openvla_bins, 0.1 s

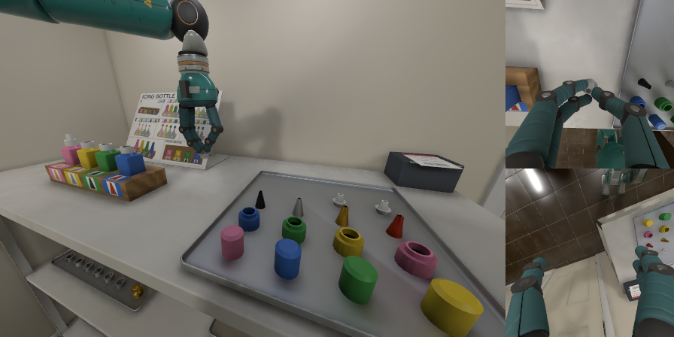R 429 -128 -117, 0 94 34, -78 -21 59, 126, tips 0 -75 146, 12 74 147, -12 74 147. L -117 -54 395, 1 94 35, 94 11 -33, 0, tips 0 10 145, 12 -10 147, -12 -3 145. Base. Head 39 20. Camera 207, 0 -94 -34

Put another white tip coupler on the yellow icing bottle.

128 128 128 128 128 128 255 128 128 128 128 128 128 128 128 128 110 123 130 128 128 128 0 128 128 128 128 128 128 128 128 128 128 128 128 128 128
